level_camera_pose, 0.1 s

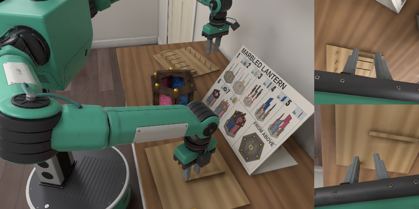R 106 631 473, -1 100 1, 83 0 56, 29. L 252 545 1071, -1 100 1, -86 -1 -51, 33. Base. Camera 740, 1 63 78, 100 -1 0
R526658368499600501583500556029 L563636518499600501414499449033 B500500500

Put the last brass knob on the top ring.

R528664357500600500583500556029
